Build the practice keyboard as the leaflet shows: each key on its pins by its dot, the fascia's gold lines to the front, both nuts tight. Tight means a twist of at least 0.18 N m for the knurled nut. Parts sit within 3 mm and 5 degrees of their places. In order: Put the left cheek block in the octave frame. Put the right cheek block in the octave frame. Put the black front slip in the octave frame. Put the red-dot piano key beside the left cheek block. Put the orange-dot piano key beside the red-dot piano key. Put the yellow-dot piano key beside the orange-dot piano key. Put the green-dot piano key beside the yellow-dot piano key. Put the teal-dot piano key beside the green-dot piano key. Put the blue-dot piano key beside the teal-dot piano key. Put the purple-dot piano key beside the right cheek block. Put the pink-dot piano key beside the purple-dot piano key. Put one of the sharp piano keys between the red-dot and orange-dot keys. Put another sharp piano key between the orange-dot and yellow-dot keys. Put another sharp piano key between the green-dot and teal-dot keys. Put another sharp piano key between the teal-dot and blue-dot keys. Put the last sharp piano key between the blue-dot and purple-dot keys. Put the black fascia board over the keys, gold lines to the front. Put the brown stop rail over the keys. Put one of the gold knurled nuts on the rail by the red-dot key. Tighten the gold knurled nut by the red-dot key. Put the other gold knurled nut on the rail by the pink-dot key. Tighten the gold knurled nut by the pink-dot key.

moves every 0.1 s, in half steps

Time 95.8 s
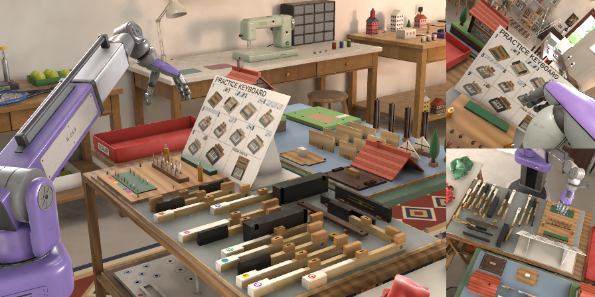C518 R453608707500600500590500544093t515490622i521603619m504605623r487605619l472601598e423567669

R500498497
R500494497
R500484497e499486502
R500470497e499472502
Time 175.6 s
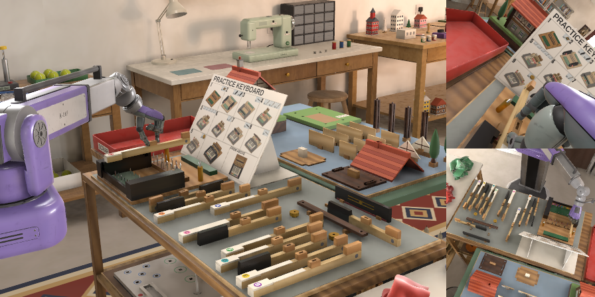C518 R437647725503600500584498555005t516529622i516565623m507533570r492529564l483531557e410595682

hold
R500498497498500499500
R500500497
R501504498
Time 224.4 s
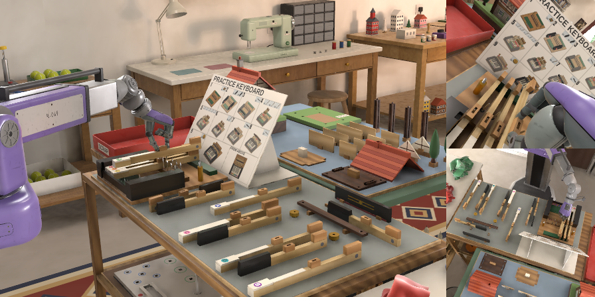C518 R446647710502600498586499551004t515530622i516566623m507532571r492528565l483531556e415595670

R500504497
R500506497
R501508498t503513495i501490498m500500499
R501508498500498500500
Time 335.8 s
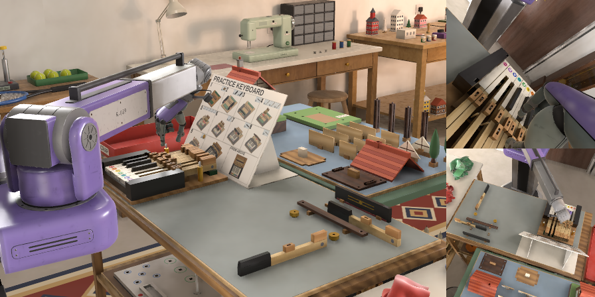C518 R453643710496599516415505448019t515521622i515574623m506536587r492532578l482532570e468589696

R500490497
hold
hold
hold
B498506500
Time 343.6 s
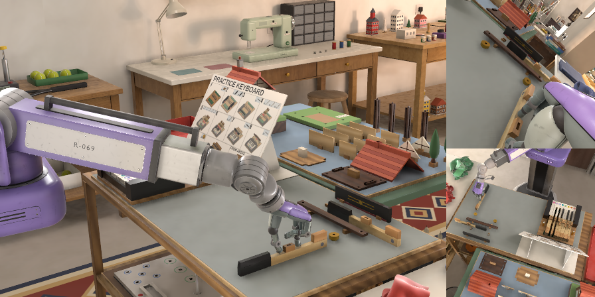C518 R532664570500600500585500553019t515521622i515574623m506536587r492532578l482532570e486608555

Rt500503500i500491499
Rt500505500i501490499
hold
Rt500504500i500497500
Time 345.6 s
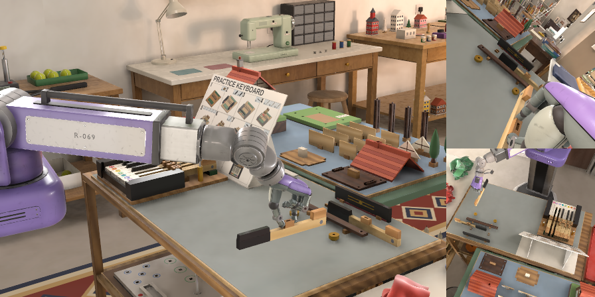C518 R532648570500600500585500553005t515528621i516564623m507532572r492529565l483531557e486596555

Rm500501498r500500497
R497488503
R498468506
R492452527
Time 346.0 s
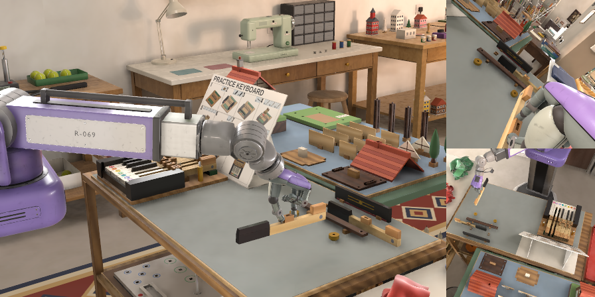C518 R532644571500600500585500553005t515528621i516564623m507533570r492528564l483531557e485593556

R484442559501500498500
R477448589
R474466612
R469486621
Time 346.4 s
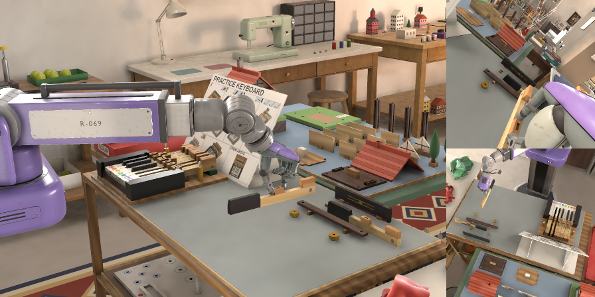C518 R527635592500600500585500553005t515528621i516564623m507533570r492528564l483531557e481585570

R465494626501500498500
R464498625
R461500625
R457500624
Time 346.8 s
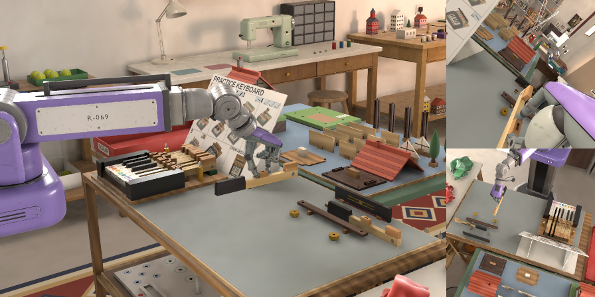C518 R519635619501600500585499553005t515528621i516564623m507533570r492528564l483531557e473585592

R454498622503500500500
R449498618
R445498617501500498500
R440498616
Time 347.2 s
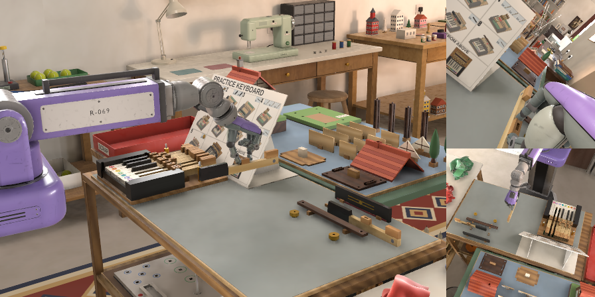C518 R509635641502600500585499553005t515528621i516564623m507533570r492528564l483531557e464585612

R437498614503500500500
R432498610503500500500
R425498606
R419498601503500500500
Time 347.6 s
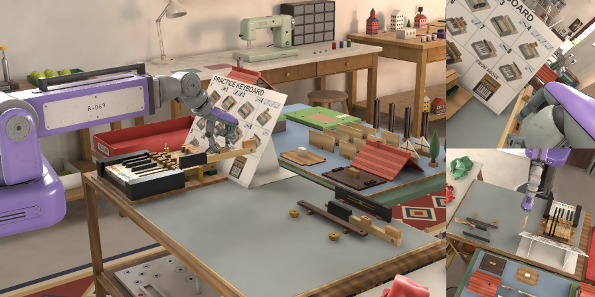C518 R495635666503600500585498552005t515528621i516564623m507533570r492528564l483531557e452585632

R415498596
R412498594503500500500t502511498
R411498592
R412500588
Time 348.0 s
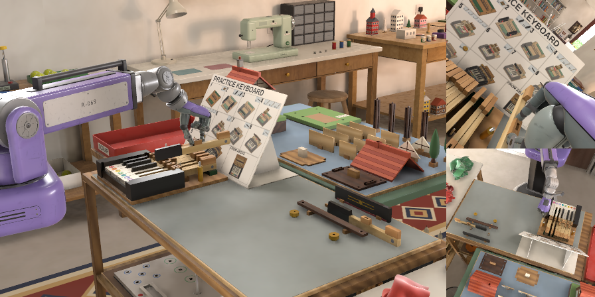C518 R473635689504600501585496552005t516528622i516564623m507533570r492528564l483531557e437585648

R417506582
R430516572
R441528561501500498500
R459538539
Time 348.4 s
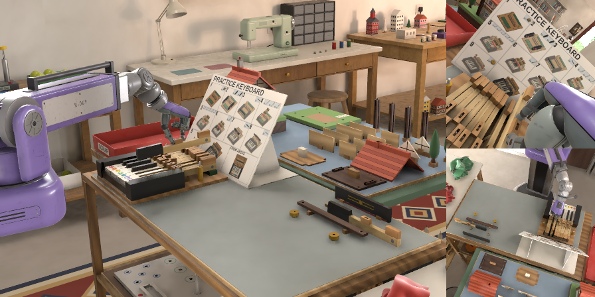C518 R460639703504600501585496552005t516528622i516564623m507533570r492528564l483531557e425589662

R478544518
R493534505
R500514500
hold
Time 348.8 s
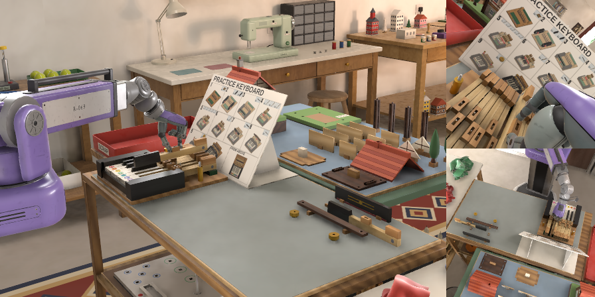C518 R457646706504600501585496552005t516528622i516564623m507533570r492528564l483531557e422594664

hold
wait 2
R501498496
hold
hold
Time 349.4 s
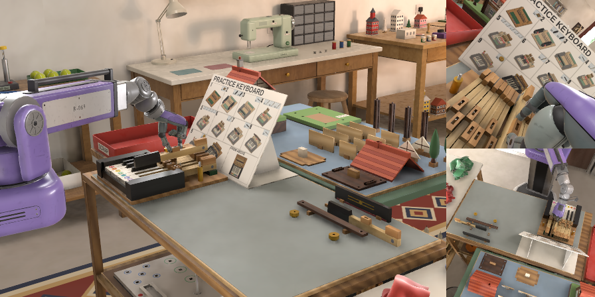C518 R457646705504600502585496552005t516528622i516564623m507533570r492528564l483531557e423594664

R501498498
hold
hold
R500498497499500502500
R501498498499498502500
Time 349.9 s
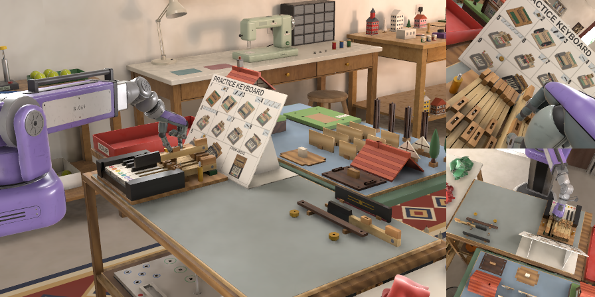C518 R457646705504600501585496552005t516528622i516564623m507533570r492528564l483531557e423594664

R501498498499496502500
R501500498499496502500
R501500498499498504500
hold
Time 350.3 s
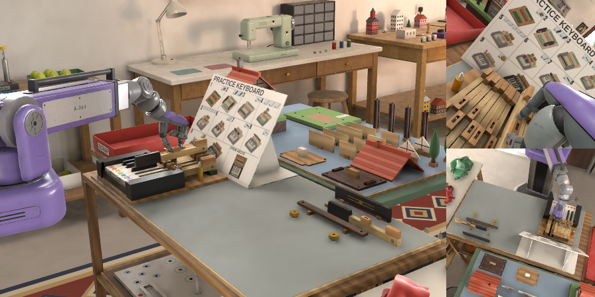C518 R458646705502600500584498554005t516528622i516564623m507533570r492528564l483531557e424594665

hold
hold
R500498497498500499500
R500500497
